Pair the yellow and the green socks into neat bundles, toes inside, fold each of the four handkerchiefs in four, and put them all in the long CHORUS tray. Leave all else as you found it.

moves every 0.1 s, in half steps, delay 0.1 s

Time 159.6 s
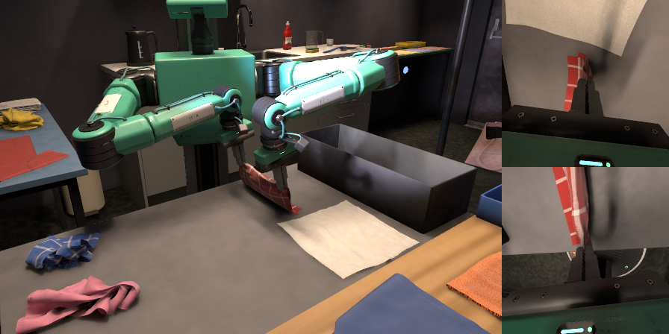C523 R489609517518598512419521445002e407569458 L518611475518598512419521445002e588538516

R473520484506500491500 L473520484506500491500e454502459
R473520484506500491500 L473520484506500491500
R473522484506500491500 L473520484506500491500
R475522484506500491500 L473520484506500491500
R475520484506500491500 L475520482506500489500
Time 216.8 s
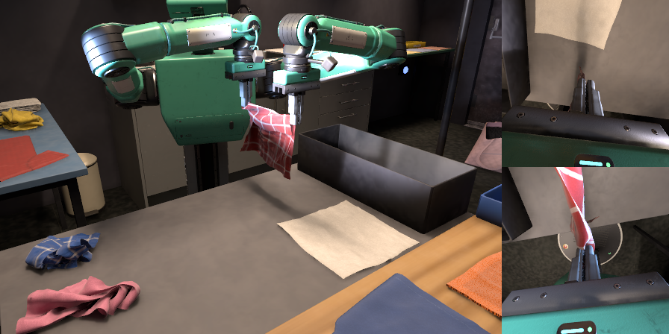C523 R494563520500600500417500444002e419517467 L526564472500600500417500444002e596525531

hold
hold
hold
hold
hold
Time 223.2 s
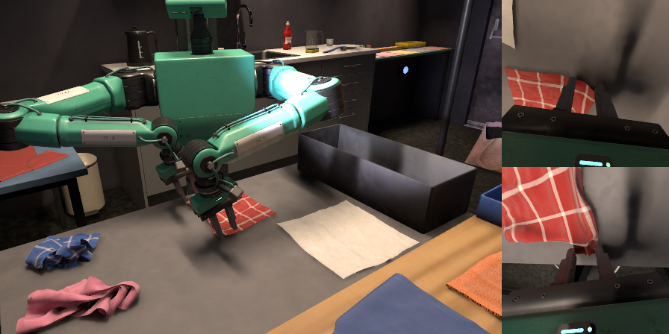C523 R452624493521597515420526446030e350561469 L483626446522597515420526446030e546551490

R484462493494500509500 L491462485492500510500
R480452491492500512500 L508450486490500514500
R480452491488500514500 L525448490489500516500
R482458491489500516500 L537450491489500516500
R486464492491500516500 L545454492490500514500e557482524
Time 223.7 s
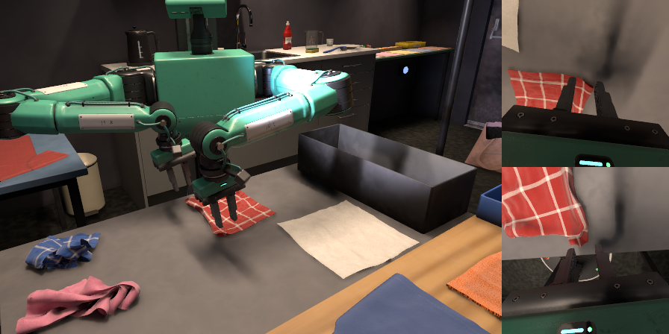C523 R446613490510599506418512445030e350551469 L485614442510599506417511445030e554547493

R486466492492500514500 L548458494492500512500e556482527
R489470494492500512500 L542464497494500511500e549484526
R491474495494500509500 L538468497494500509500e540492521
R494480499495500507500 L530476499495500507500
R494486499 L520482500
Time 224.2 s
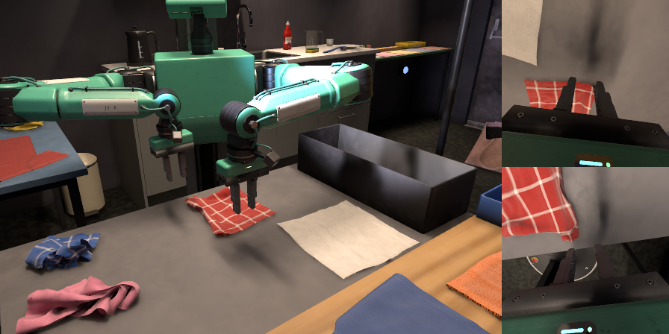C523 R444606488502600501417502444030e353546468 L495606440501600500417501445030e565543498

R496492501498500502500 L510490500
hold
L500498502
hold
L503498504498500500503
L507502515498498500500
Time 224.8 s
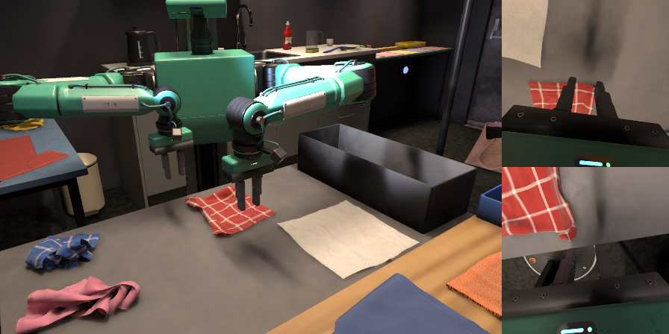C523 R443605488500600500417500444030e353544468 L497605440500600500417500444030e568543500

L512508532500496500500
L517514550500494500500
L521518559500494500500
L524522565500494500500
L524524565500492500500e542508529
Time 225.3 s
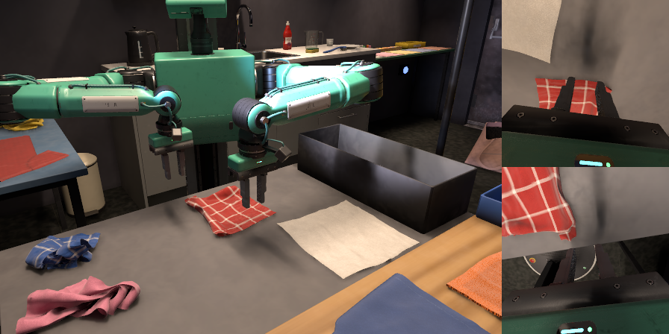C523 R443605488500600500417500444030e353544468 L501608450500600499419500441033e577545505

L521528563500490502500e537510528
L519532562500490502500e533510527
L516540558502492500500e528522521
L513544551502494500500e521524517
L509546541500496500500e514524512
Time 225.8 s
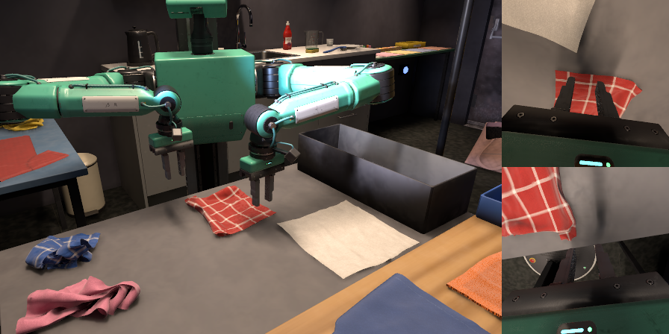C523 R443605488500600500417500444030e353544468 L505615464500600499424499435033e585547511

L506546532500496500500e514522510
L504536522
L500526512500498500500
R500500502 L499514506
hold
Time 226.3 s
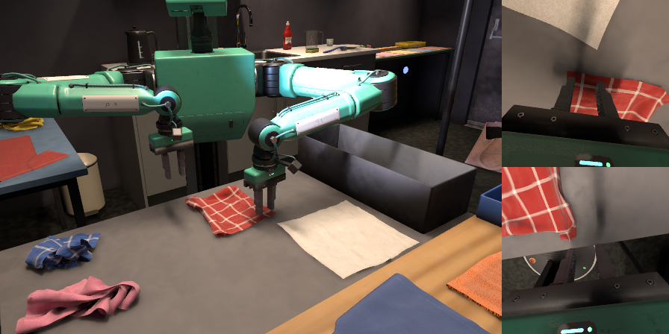C523 R443605488500600500417500444030e353544468 L507626472500600500426499433033e588552513

hold
hold
L500502500
L500506500
L500510502
L498512502
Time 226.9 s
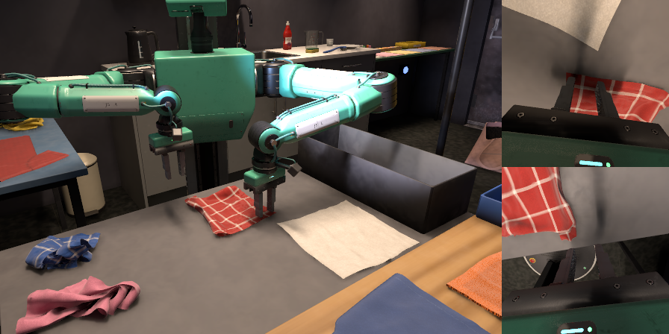C523 R443605488500600500417500444030e353544468 L507628471500600500426499433033e588553513

L498510502
L500506502
L500504502
L500504502500500500497
hold
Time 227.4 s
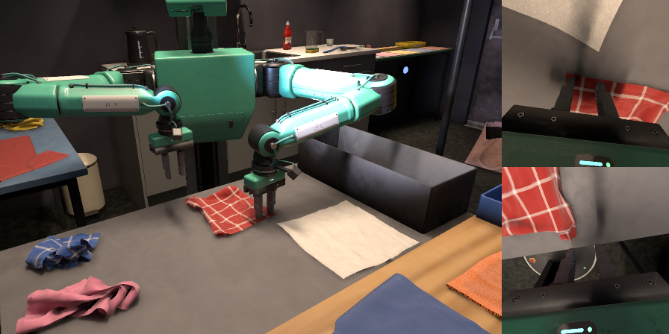C523 R443605488500600500417500444030e353544468 L507629472500600500426500433031e588554513

hold
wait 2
L500504500500500500490
L500504500500500500490
L500504502498500500490
L500504502498500500490
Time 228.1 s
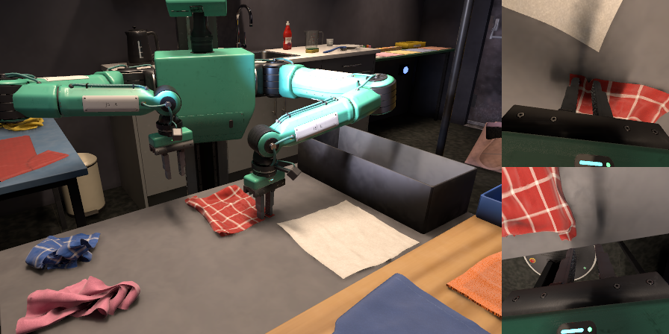C523 R443605488500600500417500444030e353544468 L507630471500600500426500433020e587554513

L500502502500500502495
L500504502500500502495
hold
hold
hold
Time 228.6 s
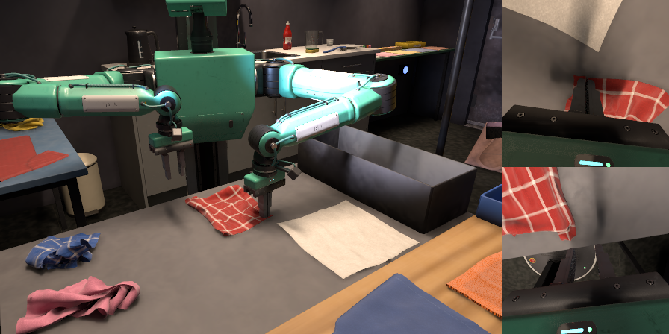C523 R443605488500600500417500444030e353544468 L507629471499600500426499433002e588554513

L500502502
L500504502
hold
hold
hold
hold
L500502502
hold
L500504502
hold
hold
hold
hold
hold
hold
hold
hold
L500502502
hold
L500504502
hold
hold
hold
hold
hold
hold
hold
hold
L500502502
hold
L500504502
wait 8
L500502502
hold
L500504502
hold
hold
hold
hold
hold
hold
hold
R505500505 L503492504
R510502512 L505478503500502498500
R518502519 L507462503500502498495
R523502524 L507450505500502500500
R527502526 L509446503500504500500
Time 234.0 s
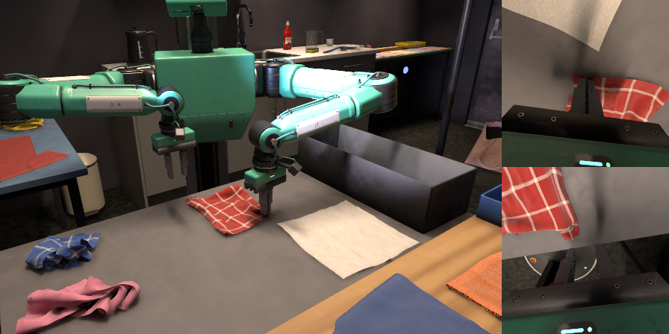C523 R445606490500600500417500444030e356544467 L507626472500600500425500434002e588552514

R531502527 L512446500
R533502527 L512446500500504500500
R533502527 L512446500500504500500e506472509
R535502526 L512448498e503472508
R537502528 L513448494500504500500e504470509
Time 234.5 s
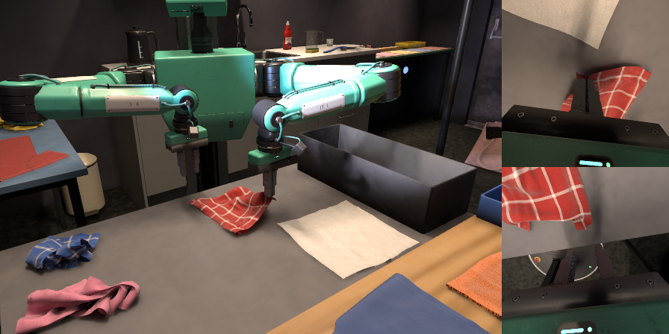C523 R453606496500600500417500444030e368543462 L510612472500600500423500436002e591546517

R540504530 L515448493e504478509
R540502530 L515448491500504500500
R535502528 L513454492500504500500
R531502525 L511460492500504500500
R524500518 L509470492
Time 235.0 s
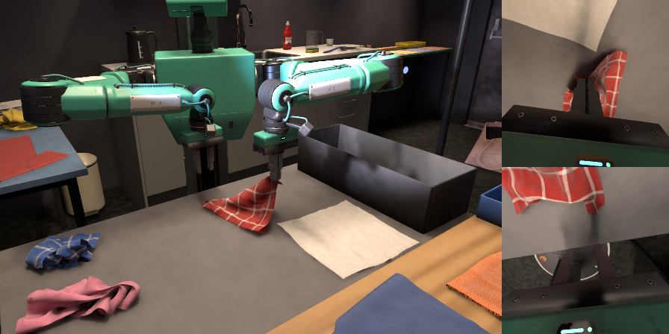C523 R463607503500600500417500444030e383543459 L514599469500600500421500439002e592540519

R519500513 L507480495500502498500
R510500508
hold
L498498502
hold
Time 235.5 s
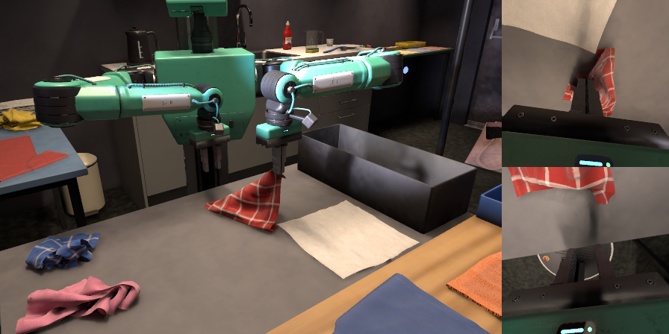C523 R468608506500600500417500444030e389544458 L516595468500600500420500440002e592538520

hold
hold
R498498500
R496498501
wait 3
R514500500500500500503 L500498500500508500500
R528500499 L500498500500518500500
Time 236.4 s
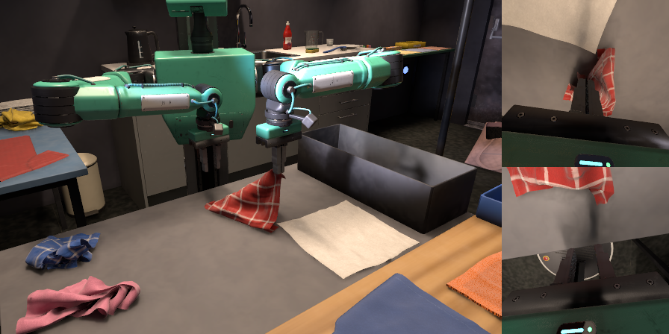C523 R467608506500600500417500444030e389544458 L516595468500600500420500440002e592538520

R544502496498500498500e540494499 L502496500500526500500
R552504495e544496498 L502496500500532500500
R554504495498500498500 L500496500500534500500
R550506495498500498500 L500498498500534500500
R548508494495500497500 L500498498500536500500
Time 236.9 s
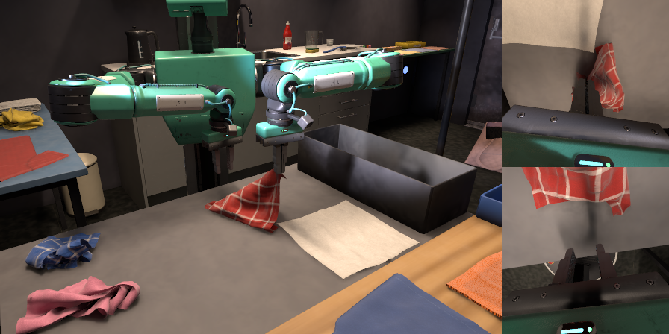C523 R480609504501600499417500444033e402543458 L516595467500600500407500463002e592539520

R543510492 L500498500500536500500e500498500
R539510491 L500496500500534500500
R533510490498500498500 L500496500500534500500
R531512490 L500498500500536500500
R528514489 L500498500500536500500
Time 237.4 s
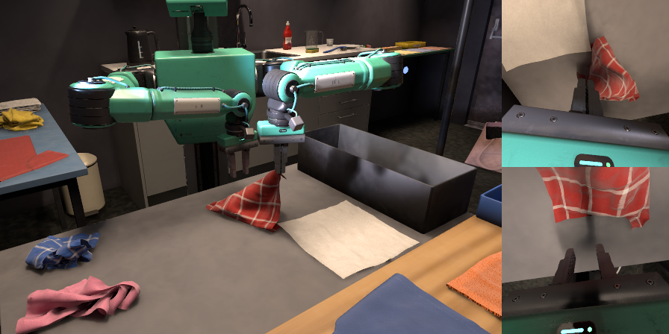C523 R489611502502600497417500444033e409545458 L516594467500600500400500490002e592539520

R527518489 L498498500500534500500
R525522490 L498498500500534500500
R523524490 L498498500500536500500
R521524490 L498498500500534500500
R515524491 L498498500500532498500
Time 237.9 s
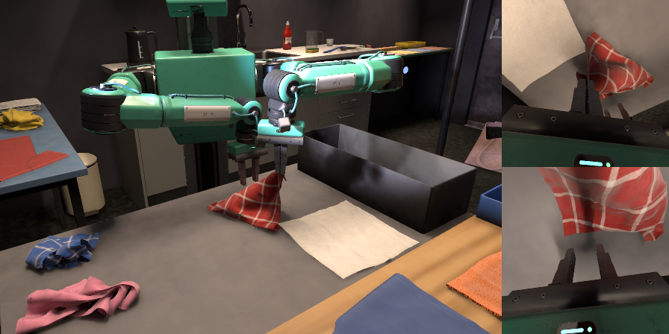C523 R497617498502600496417500444033e414549458 L517594466500600500402499522002e593541520

R511522492 L498498500500528498500
R507516495 L498498502500520500500e500498500
R504512497 L498498502498514500500
R500506500 L498498502498508500500
hold
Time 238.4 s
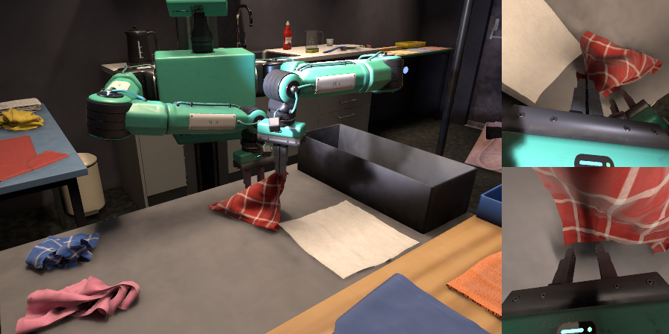C523 R500622496502600496417500444033e417552459 L517594466500600500410500544002e593541520

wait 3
L498498500
L496498501
L496498501
hold
hold
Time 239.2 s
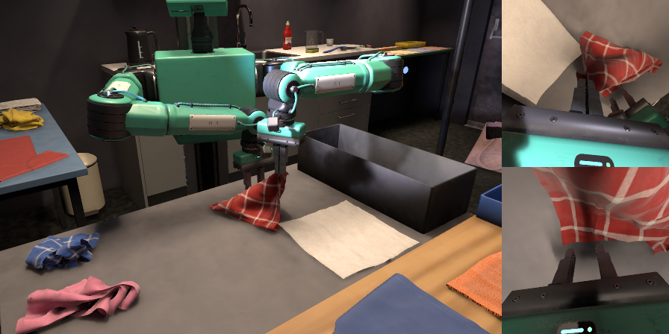C523 R500622496502600496417500444033e416552459 L516594466500600500410500544002e592541520

R502500498 L498498502503500504500
R505500495 L498498502506500509500
R511500492 L498498500507500515500
R513500492 L500498500507500517500
R512502490 L498498500509500517500
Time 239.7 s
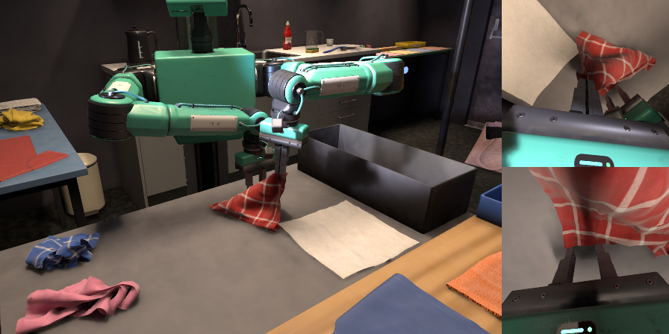C523 R501623495502600496417500444033e417553459 L516594466492600504410491544002e594542521

R511502492 L498498502507502515500
R507500493 L498498502506500511500
R506498497502500500500 L498496502504500509500
hold
hold
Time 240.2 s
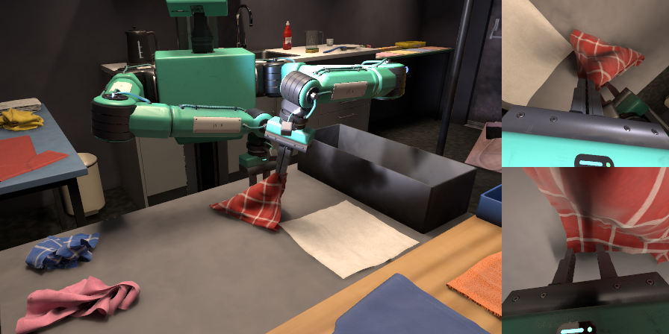C523 R504623493502600497417500444033e419553459 L517594466481598509412479543002e596546523

hold
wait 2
R498504500
R498514500
R498520500
R500520500
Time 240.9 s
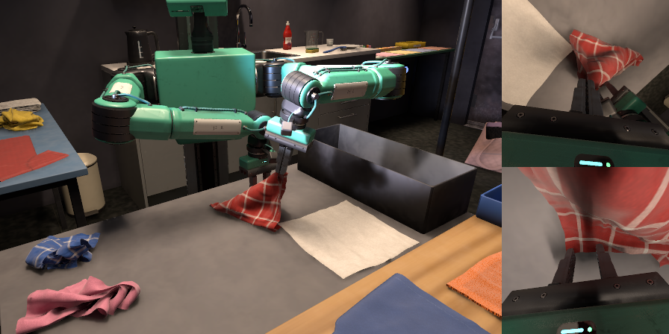C523 R504626493502600497417500444033e419555459 L517594466481598509412479543002e596546523

R500516500
R498510500
R498506502
L498500500
hold
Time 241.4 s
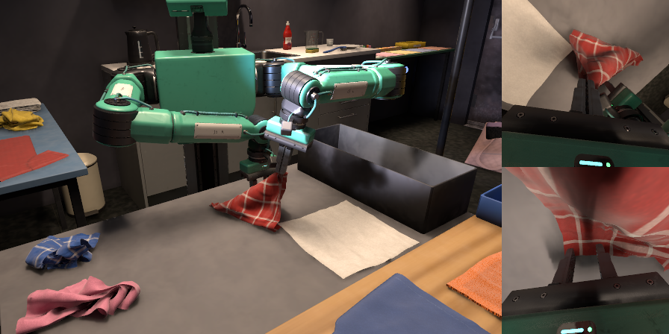C523 R504628493502600497417500444033e419556459 L517594466481598509412479543002e596546523

hold
R498504500
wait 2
R498504502500498498490
R498504502500498498490
R498504502500500498490
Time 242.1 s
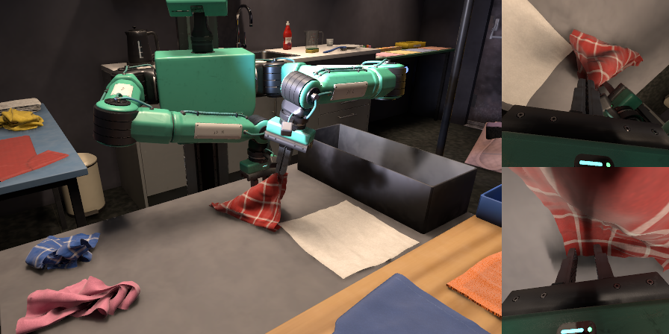C523 R504628493502600497417500444023e419556459 L517594466481598509412479543002e596546523

R498504502500500500490
R498504502500500500492
R498504502500500498493
hold
R498504502502500500495
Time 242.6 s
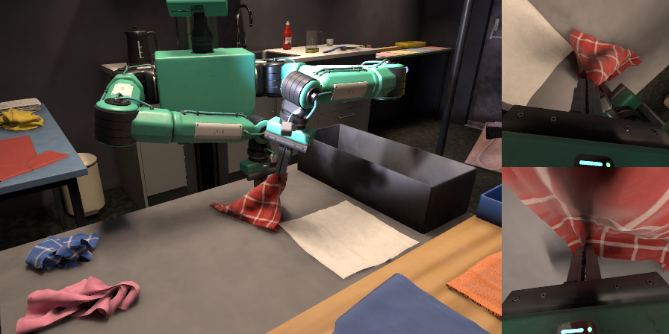C523 R504628493502600496417500444003e419556459 L517594466481598509412479543002e596546523

hold
hold
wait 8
R492494510 L496494503500496498500
R485482519 L496492503499490496500
R476466527 L492486501499484494500
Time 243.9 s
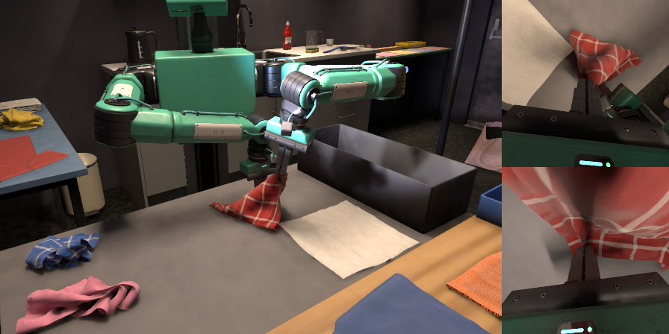C523 R504627493502600497417500444002e419556459 L517594466481598509412479542002e596546523

R471454530 L490482502499482494500
R468446528 L488478500497480494500
R470444526 L489478498497480494500
R470444524502500502500 L487476496499480492500
R469444520 L485476495499480492500e483474487
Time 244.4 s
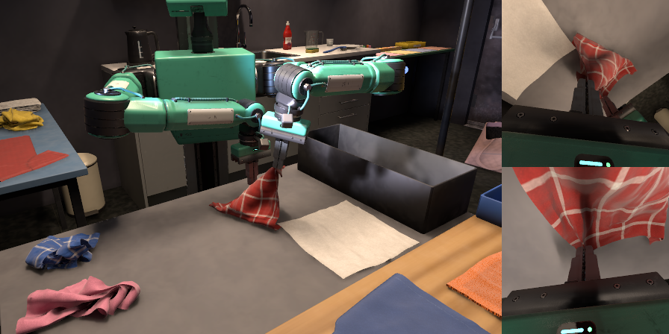C523 R497616500502600497417500444002e415550458 L515590466485599505405484528002e595543522

R466444516 L483474493499478494500e481474485
R465444510 L482472489499474496500e481476485
R462446505 L478472488499474496500
R461448499502500502500 L473474486499476496500
R459450495 L471474487499478496500
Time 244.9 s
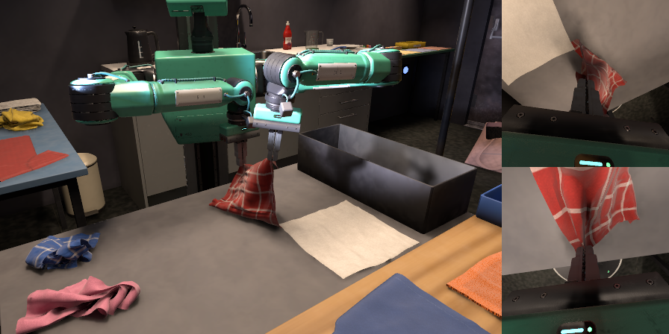C523 R488601503502600498417500444002e406541458 L510583463490600501401490505002e589535517

R456450494 L471472485501478496500
R456450494e450472503 L471472483501478496500
R454452492e448472505 L471474483499478496500
R456452490 L469476483499478496500
R455452488 L468474481499478496500
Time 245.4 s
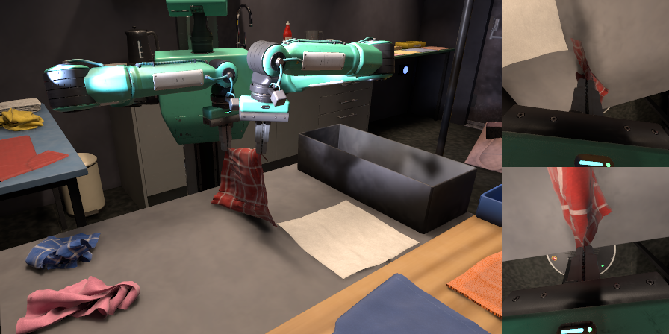C523 R478589502501600499417500444002e396535459 L503577459493600500401494488002e582530513

R455454486500500502500 L468476481499476496500
R455456486 L466476480499474496500
R455456486 L466478480501474496500
R454456484 L464480478502478498500
R454456482 L464482478500480498500
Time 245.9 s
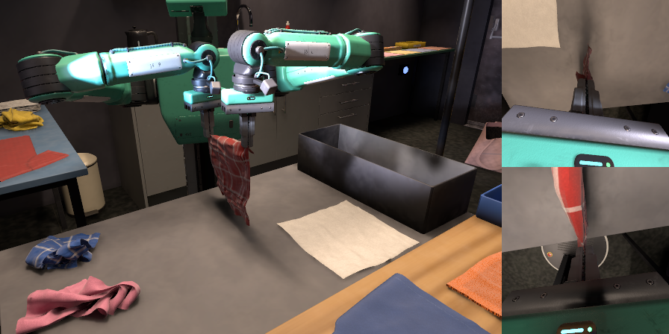C523 R466578498501600499417500444002e382530461 L495571453497600499406497466002e572525507

R456458479 L464480478500480498500e454480480
R458464481 L466482480502478498500
R463470484 L468486481502480498500
R473478486 L475494484500484498500
R482486491 L482496489500488498500
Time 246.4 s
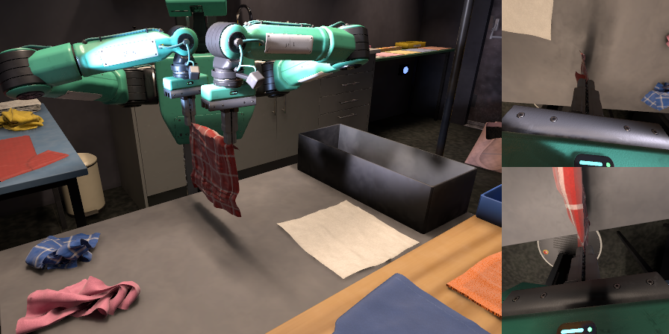C523 R455568493501600499417500444002e368528465 L486567447500600500414500449002e561521502

R491494495 L493498495500492500500
L498498500
hold
hold
hold
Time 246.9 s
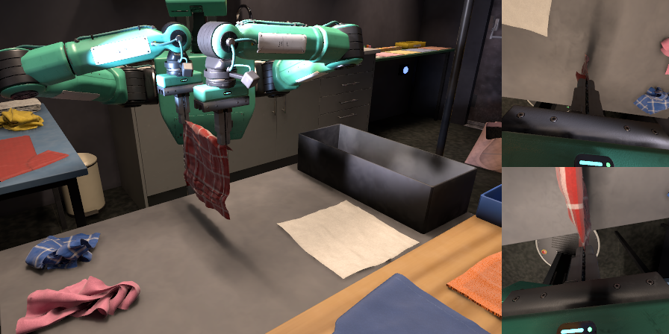C523 R453566491501600499417500444002e365528466 L483567445500600500417500444002e558520501

hold
L502498502
R503498504 L505498503
hold
hold
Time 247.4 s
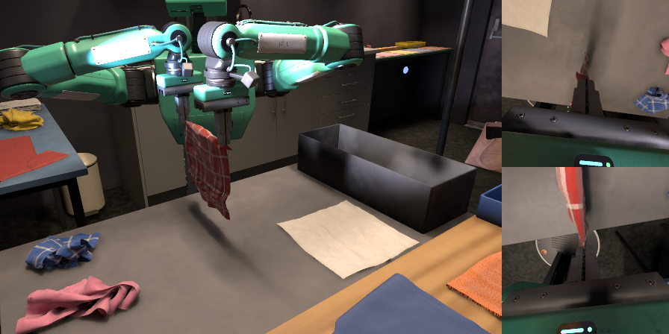C523 R453566491501600499417500444002e365528466 L484567445500600500417500444002e558520501

hold
hold
hold
hold
hold
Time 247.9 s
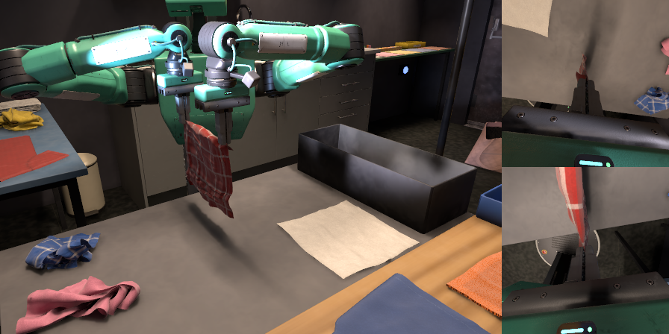C523 R453566491501600499417500444002e366528466 L484567446500600500417500444002e558520501

hold
hold
hold
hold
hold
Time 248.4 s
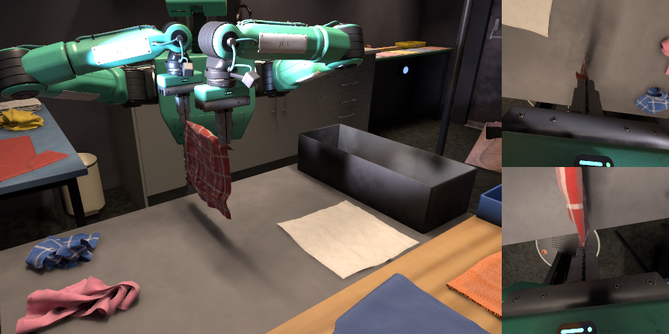C523 R453566491501600499417500444002e366528466 L484567446500600500417500444002e558520501

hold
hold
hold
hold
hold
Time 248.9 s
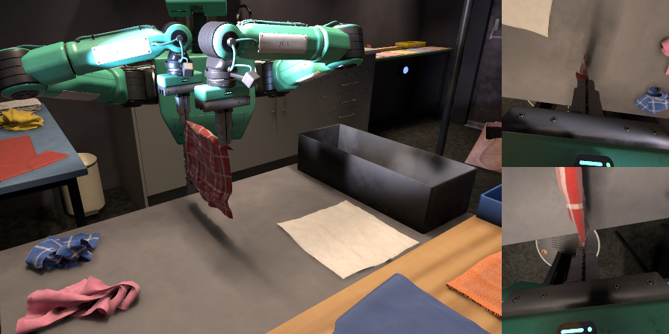C523 R453566491501600499417500444002e366528466 L484567446500600500417500444002e558520501

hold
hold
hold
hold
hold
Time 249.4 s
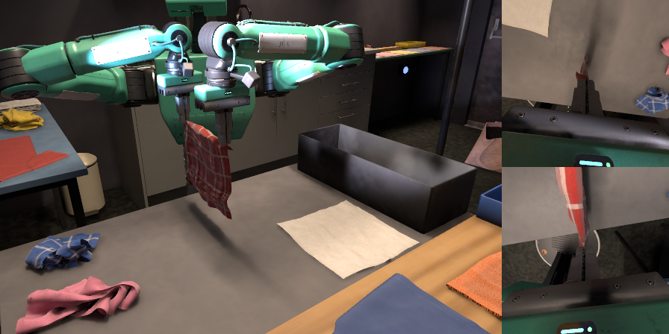C523 R453566491501600499417500444002e366528466 L484567446500600500417500444002e558520501

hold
R492504499 L491506497
R483512495 L483516493
R474524490502500500500 L474528490
R472534489 L472536491
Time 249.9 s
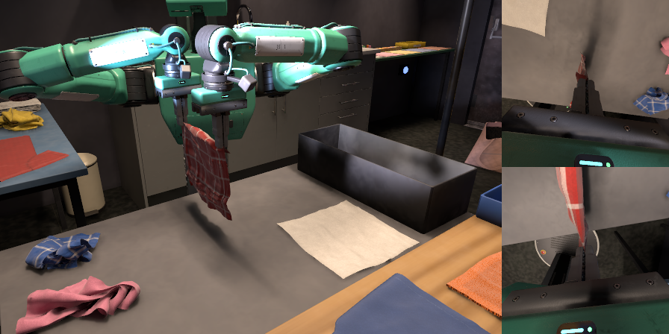C523 R451568490501600499417500444002e364529466 L481569445500600501417500444002e556521500

R476542492 L476544492
R483546497500502502500 L483548497498500500500e488520488
R494548503499502504500 L494550503496500503500
R508546509497500505500 L505548507495500505500
R519544515497500505500e530510487 L519544513
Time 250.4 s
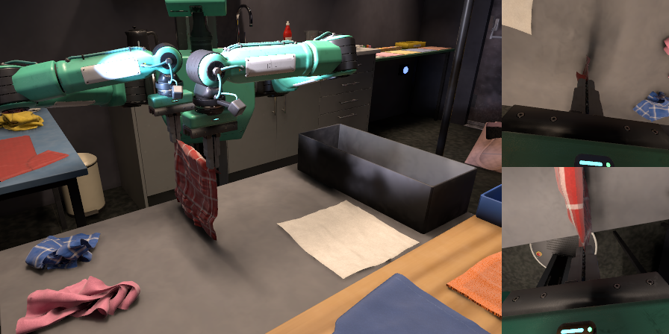C523 R446580489499600500417499445002e358537467 L477582443499600499417499444002e553526497

R526540520497500507500 L527540517497500505500
R530536523497500507500 L532536521495500505500
R533534527497500505500 L532536523495500507500
R533534527495500505500 L535536524497500507500
R531536525495500505500 L533534525497500505500e542518519
